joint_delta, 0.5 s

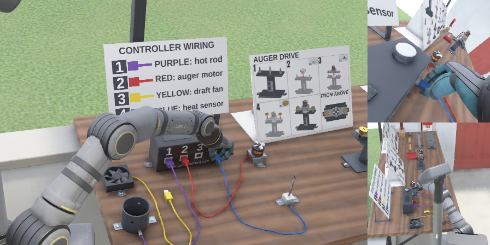R joints -45 46 -10 68 0 29 32, 550 392 52, -4 20 -98, 98 22 0, 13, tips 12 27 104, 18 52 105, 4 52 105. Torso joints 524. Base. Camera 166 -710 976, 19 80 -57, 98 -15 11

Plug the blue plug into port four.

R484505488496498500524487t506537480i499477489m501486493 B500500500
